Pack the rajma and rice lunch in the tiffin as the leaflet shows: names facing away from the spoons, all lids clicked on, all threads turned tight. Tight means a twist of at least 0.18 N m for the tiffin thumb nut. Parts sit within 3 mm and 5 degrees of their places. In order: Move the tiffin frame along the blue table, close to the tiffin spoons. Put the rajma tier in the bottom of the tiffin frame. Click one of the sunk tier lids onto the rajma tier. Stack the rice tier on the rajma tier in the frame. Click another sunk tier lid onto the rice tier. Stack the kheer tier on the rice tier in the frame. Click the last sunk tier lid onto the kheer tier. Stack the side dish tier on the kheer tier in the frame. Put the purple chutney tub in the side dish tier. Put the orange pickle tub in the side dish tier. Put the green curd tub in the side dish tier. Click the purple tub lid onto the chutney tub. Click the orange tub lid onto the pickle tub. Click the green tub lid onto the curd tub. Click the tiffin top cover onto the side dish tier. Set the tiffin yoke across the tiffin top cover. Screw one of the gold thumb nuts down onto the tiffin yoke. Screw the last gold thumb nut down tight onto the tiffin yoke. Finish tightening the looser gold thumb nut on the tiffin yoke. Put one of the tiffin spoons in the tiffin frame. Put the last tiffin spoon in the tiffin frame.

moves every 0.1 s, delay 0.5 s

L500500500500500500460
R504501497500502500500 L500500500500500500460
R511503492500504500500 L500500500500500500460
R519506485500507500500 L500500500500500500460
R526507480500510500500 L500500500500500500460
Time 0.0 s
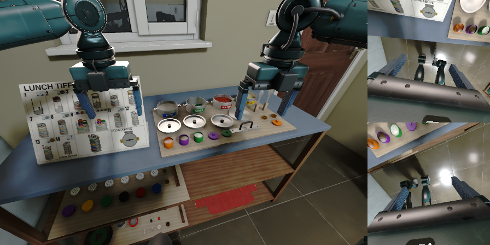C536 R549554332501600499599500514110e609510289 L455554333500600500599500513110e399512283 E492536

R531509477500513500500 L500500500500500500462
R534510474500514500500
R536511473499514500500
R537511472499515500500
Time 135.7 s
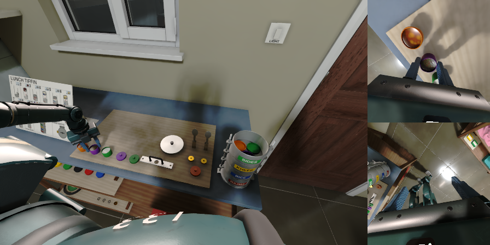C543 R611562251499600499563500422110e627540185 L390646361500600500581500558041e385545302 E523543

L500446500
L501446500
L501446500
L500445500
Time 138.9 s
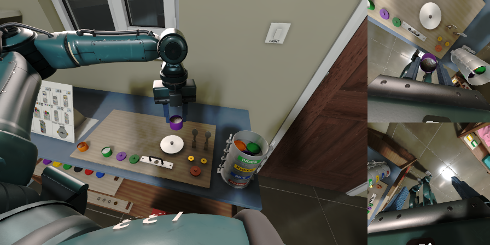C543 R611562251500600499563500422110e627540186 L499580337500600500600500507041e427525330 E523543

L553500488501507499500
L554500488500507499500e552500491
L552501489500507500500e551500487
L541512492501506500500e541505488
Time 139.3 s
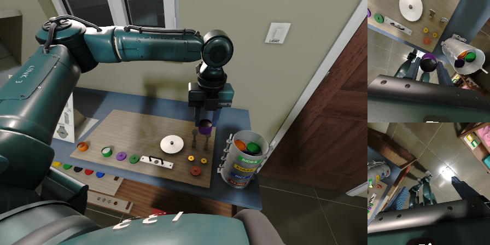C543 R611562251499600499563500422110e627540186 L519579332499600499600501497041e444524333 E523543

L528523495501505499500
L514526498
L504522500
L500512501
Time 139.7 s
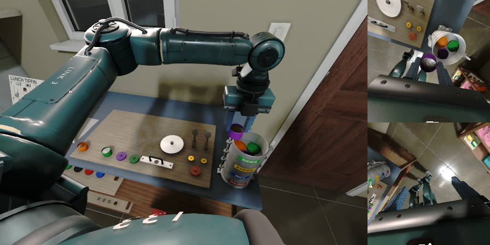C543 R611562251500600499563500422110e627540186 L545580326500600499599500485041e472524330 E523543

hold
L500500500
hold
hold
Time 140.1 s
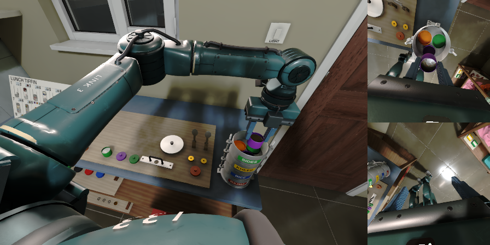C543 R611562251499600499563500422110e627540186 L555588324500600500598500479041e480530328 E523543

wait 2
L500510500
L500521500500500501500
L500528500
L500527500
L500521500
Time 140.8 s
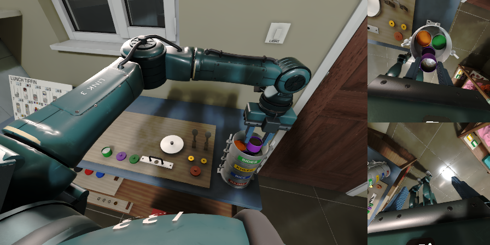C543 R611562251499600499563500422110e627540186 L555590324501600500598499479041e480530328 E523543

L500514500
L500509500
L500508500
hold
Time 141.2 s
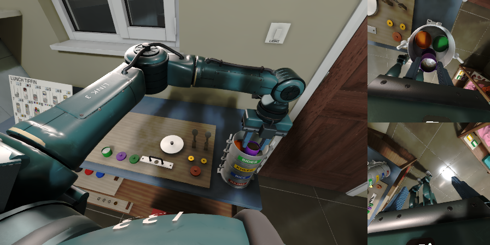C543 R611562251499600499563500422110e627540186 L555599324500600500598500479041e481536328 E523543

L500502500
hold
hold
L500502500500500500510
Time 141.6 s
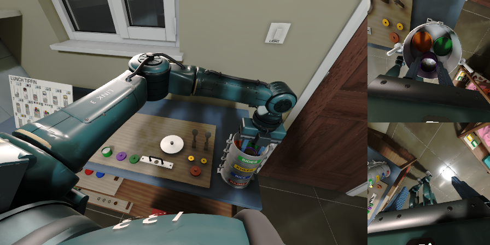C543 R611562251499600499563500422110e627540186 L555605324500600500598500479041e481538328 E523543

L500502500500500500506
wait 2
L500494500
L500484500
L500471500e498483500
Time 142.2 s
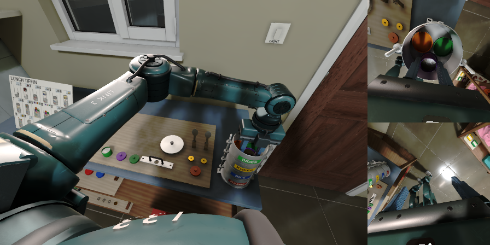C543 R611562251499600499563500422110e627540186 L555605325500600500598500479043e481539328 E523543

L499462500e498476499
L491460502500497500511
L476467505500492500500
L462478509499487500500
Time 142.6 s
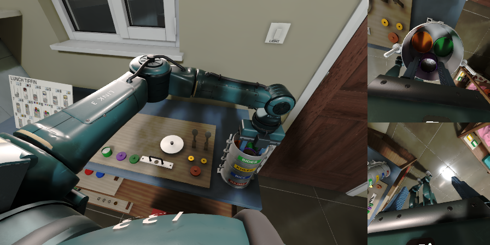C543 R611562251499600499563500422110e627540186 L555604324500600500598500479047e481537328 E523543

L452490511499483500500
L447498512500481500500
L446502512500481501500e446497507
L445503512500481501500e447497503
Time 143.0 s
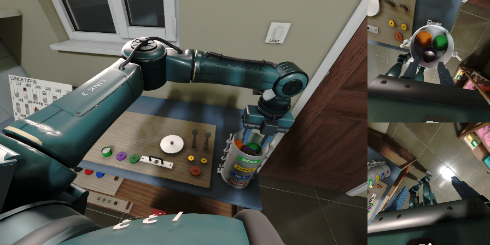C543 R611562251499600499563500422110e627540186 L553589325500600500598500482055e475528329 E523543

L446505511500481500500e447499499
L446508511500481500500e446502495
L447509512499481501500
L447511512499481501500
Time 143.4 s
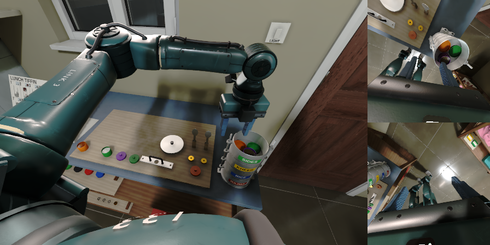C543 R611562251499600499563500422110e627540186 L532585329500600500600500507058e454526333 E523543

L447513511500481501500
L447515511500481501500
L448516511500481500500
L448516512500481500500e456508476
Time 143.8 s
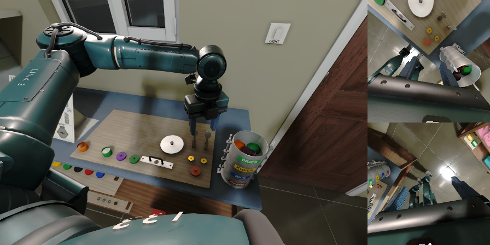C543 R611562251499600499563500422110e627540186 L509587334501600500594499534058e431527332 E523543

L448516512500481501500
L448515511500481501500
L448516511500481500500
L448515512500481500500
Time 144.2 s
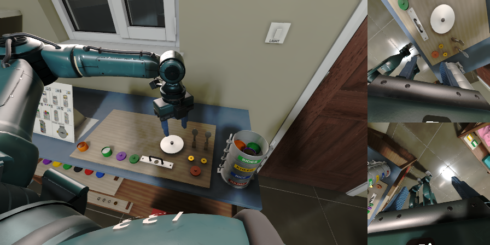C543 R611562251499600499563500422110e627540186 L487593339500600500581500559058e411532324 E523543

L448515511500482501500
L448515511500482501500
L448515511500481500500
L448516511500481500500
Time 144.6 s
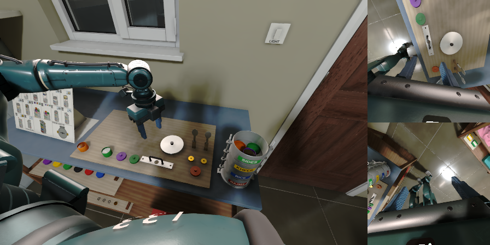C543 R611563251499600499563500422110e627540185 L465600344500600500561500579058e394536312 E523543

L448516511500481501500
L448515511500481501500
L448515511500481500500
L448515511501481500500
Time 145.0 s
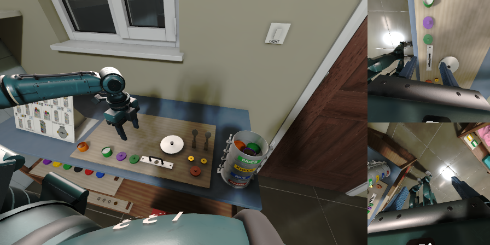C543 R611563251499600499563500422110e627540185 L443606349500600500537500593058e384540300 E523543

L448515511501481501500
L449515512500481501500
L449515511500482500500
L449517511500482500500
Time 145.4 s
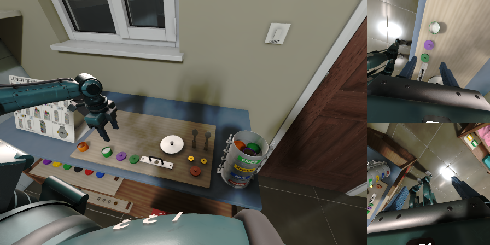C543 R611563251499600499563500422110e627540185 L421613354500600499510501600058e379541292 E523543

L449519511501482501500
L455523510501484501500
L465529508500487500500
L477530506500491500500
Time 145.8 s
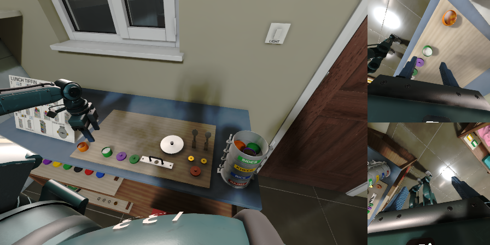C543 R611562251499600499563500422110e627540185 L399620359500600500482501598058e378541290 E523543

L489526504501496501500e509504516
L496517501
hold
hold
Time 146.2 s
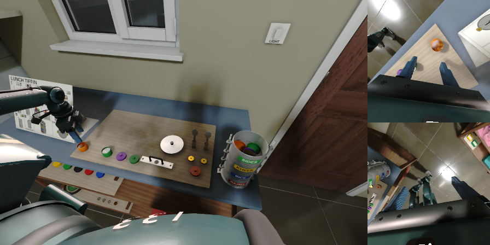C543 R611562251499600499563500422110e627540186 L379629363501600500458500591058e381543295 E523543

L500500500
hold
hold
hold
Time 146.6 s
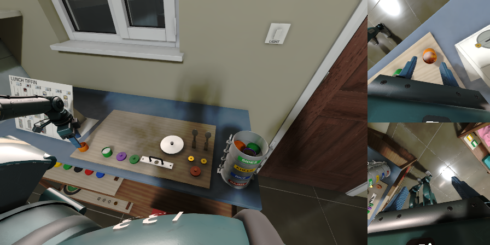C543 R611563251499600499563500422110e627540185 L374638364500600500453500588058e384545300 E523543

hold
L501506501
L501512502
L501515502500499500500
L500514502
L500512501
L500510500
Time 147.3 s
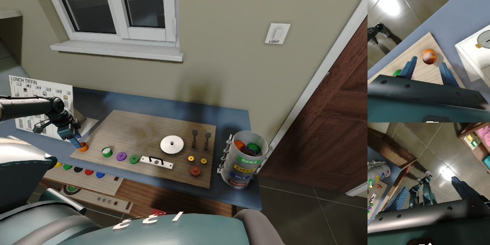C543 R611563251499600499563500422110e627540185 L374639364500600500453500588058e384545300 E523543

L500506500
hold
hold
L500500500500500500460
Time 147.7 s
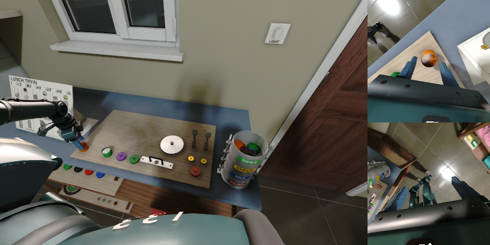C543 R611563251499600499563500422110e627540185 L375645365500600500452500588058e387548304 E523543

L500500500500500500460
L500500500500500500460
L500500500500500500460
L500500500500500500460
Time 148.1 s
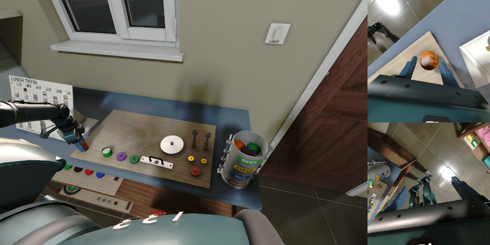C543 R611563251499600499563500422110e627540185 L375647365500600500452500588058e388548304 E523543

L500500500500500500490
L500500500500500500490
L500500500500500500490
hold
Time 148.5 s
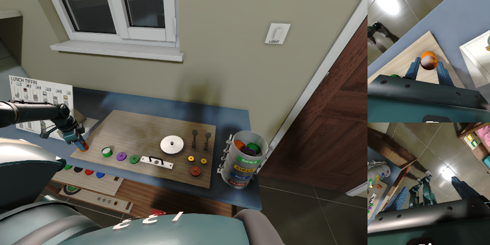C543 R611563251499600499563500422110e627540185 L375647365500600501452500588042e388548304 E523543

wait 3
L500489500
L501477500
L505464499500501499500
L513458497499503499500
L527460495499506500500
L540468494500508500500
L548475493500509500500
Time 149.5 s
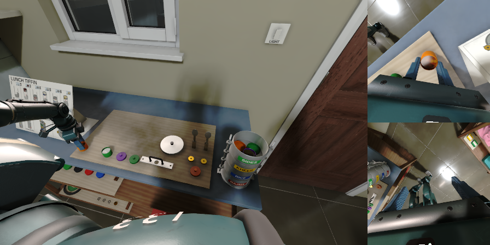C543 R611563251499600499563500422110e627540185 L375642365500600501452499588041e386546302 E523543

L552480492499510500500
L553482491499511500500
L553482491500511499500
L553482492500510499500
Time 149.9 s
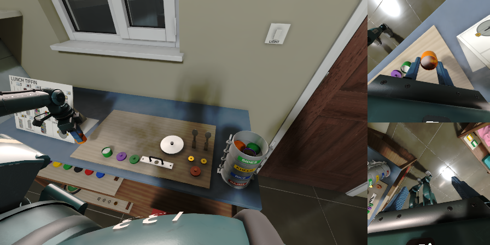C543 R611563251499600499563500422110e627540185 L383627364500600500458500591041e381543295 E523543

L553482492499510499500
L553482492499511500500
Re500501500 L553482491500511500500e511495518
Re500502500 L553482492500510500500e513492521
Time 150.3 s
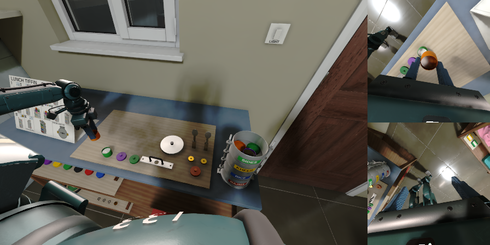C543 R611563251499600499563500422110e627540185 L407618360500600501474499597041e380541292 E523543

L552482492500510499500e517492523
L552482491499511500500e519491524
L552482491499511500500
L552481492500510500500
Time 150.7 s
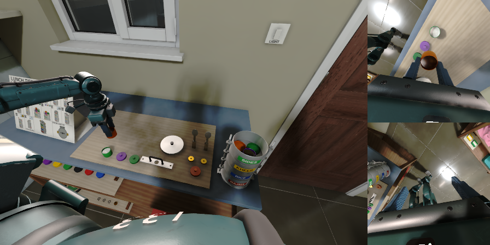C543 R611563251499600499563500422110e627540185 L430610356500600500489500599041e383541298 E523543

L553482492500510499500
L553482492500511499500
L552482491500511500500
L552481491500510500500e538485524
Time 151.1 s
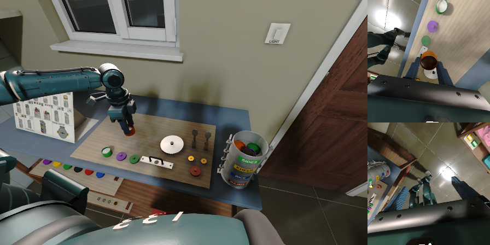C543 R611562251499600499563500422110e627540186 L452602352500600500505500600041e391536309 E523543

L553481492500510499500e541484522
L553482492500511499500e544487520
L553483492500511499500e545489517
L553485491500510500500e546489514
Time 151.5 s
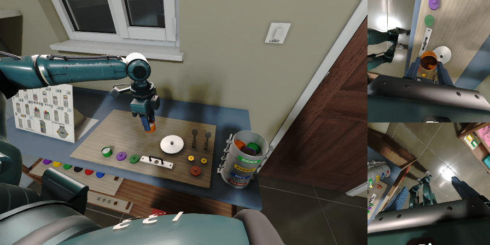C543 R611562251500600499563500422110e627540186 L474594349500600500520500598041e404532320 E523543

L553487491500510500500
L554490491500511500500
L555493491500511499500
L555495491500511499500
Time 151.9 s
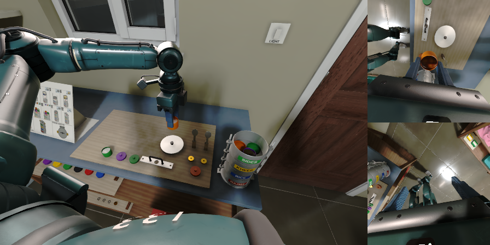C543 R611562251499600499563500422110e627540186 L496586345500600500535500594041e423526329 E523543

L555497491500510499500e553498498
L555499491500510500500e554500494
L553501492501510500500e553503491
L546510493501509499500e545507490
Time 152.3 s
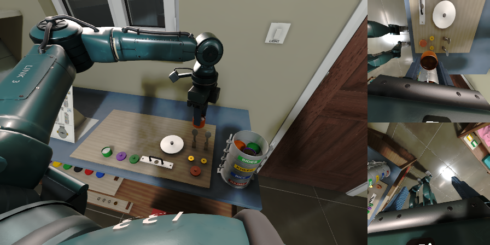C543 R611562251500600499563500422110e627540186 L519582341500600500549501587041e444524333 E523543

L536519495501507499500
L519522498500504499500
L506520500
L500513501
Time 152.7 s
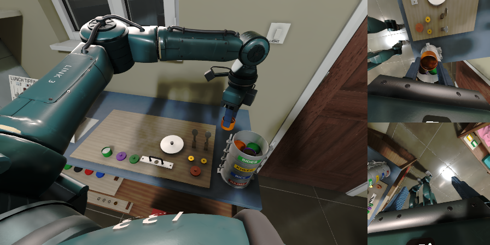C543 R611562251500600499563500422110e627540186 L542581337499600499562501579041e467524331 E523543

hold
hold
hold
hold
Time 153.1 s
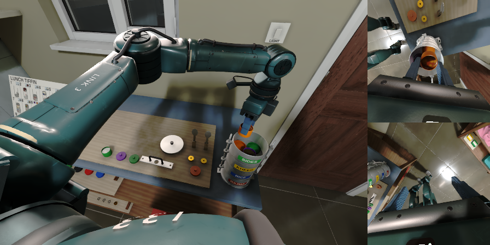C543 R611562251499600499563500422110e627540186 L552589336500600500567500574041e477529329 E523543

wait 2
L499510499
L499520499
L499527499
L500526500501500500500
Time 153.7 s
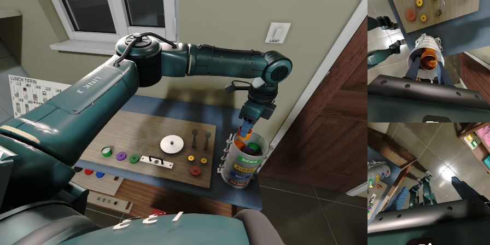C543 R611562251499600499563500422110e627540186 L552590336500600500567500574041e477529329 E523543

L500521500
L500513500
L500509500
L500507500
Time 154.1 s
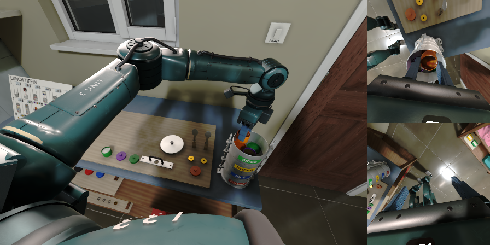C543 R611562251499600499563500422110e627540186 L552597336500600500567500574041e477533329 E523543

L500504500
L500502500
hold
hold
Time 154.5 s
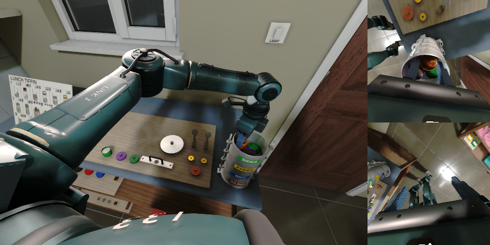C543 R611562251499600499563500422110e627540186 L552604335500600500567500574041e477537329 E523543

L500502500500500500510
L500502500500500500506
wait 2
L500495500
L500484500
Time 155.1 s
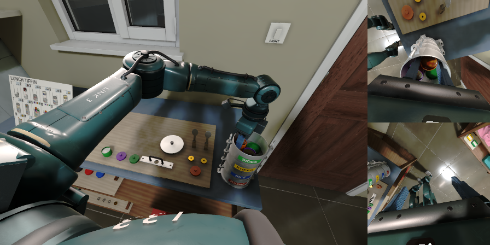C543 R611562251499600499563500422110e627540186 L552605336500600501567499574043e478537329 E523543

L500472500e500482499
L500463500
L492464501499501500511
L476472503499502500500
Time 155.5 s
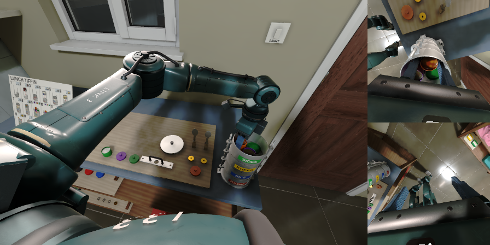C543 R611562251499600499563500422110e627540186 L552605335500600500567500574047e477537329 E523543

L461488505500503501500
L453503507500503501500
L450513507500503500500e450501509
L449516507500503500500
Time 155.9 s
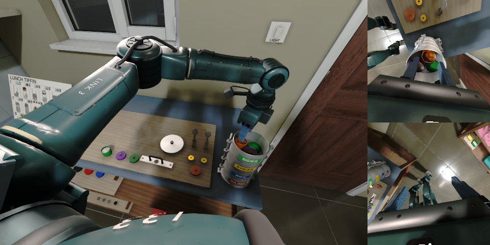C543 R611561251499600499563500422110e627540186 L551590336500600500567499574049e475529329 E523543

L448515507500503500500
L448515507499503501500
L448515507499504501500
L448515507500504501500e451505492
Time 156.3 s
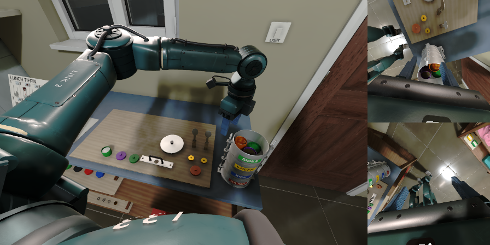C543 R611562251499600499563500422110e627540186 L532590338500600500570499571058e457528333 E523543

L448515507500503500500e454505489
L449514508500503500500e455506486
L448515507500503501500e455508483
L448515507500503501500e459507481
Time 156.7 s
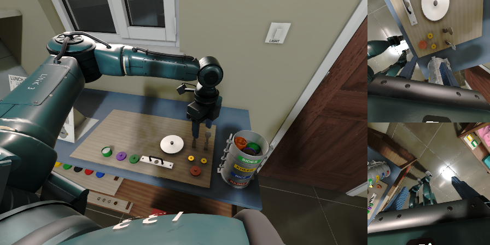C543 R611562251499600499563500422110e627540186 L510597341500600500574500567058e436531333 E523543

L449515507500504500500
L449515508500504500500
L448515507500503501500
L448515507499503501500
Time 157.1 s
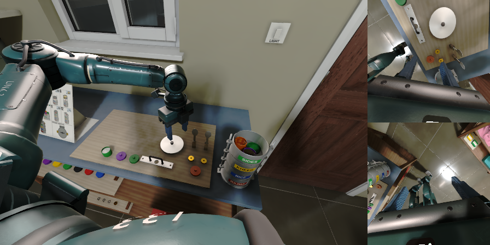C543 R611562251499600499563500422110e627540186 L488603344500600501577499564058e416534327 E523543

L448514507500503500500
L449514507500503500500
L449515507500503501500
L448515507500503501500
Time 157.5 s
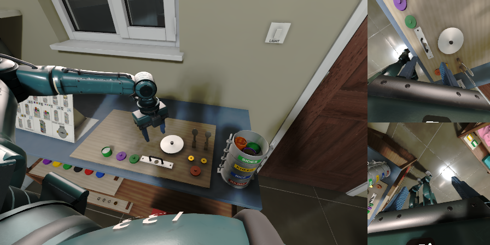C543 R611562251499600499563500422110e627540186 L467609347500600500580499560058e399537317 E523543

L448515507500503500500
L448515507500504500500
L449516507500504500500
L450518507500503500500
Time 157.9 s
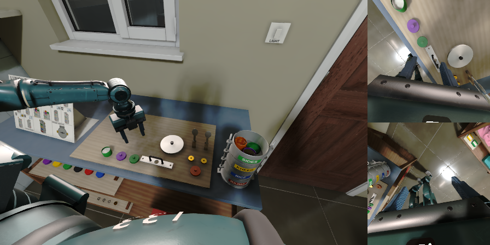C543 R611562251499600499563500422110e627540186 L445615351500600500583500556058e388540305 E523543

L456523506500502501500
L466529505501502501500
L478529504
L489525502500501500500
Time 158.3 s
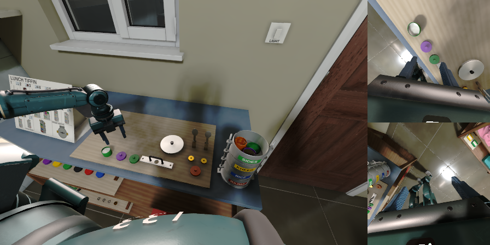C543 R611562251499600499563500422110e627540186 L423622354501600500586499551058e381542296 E523543

L496516500
L500507500
hold
L500500500
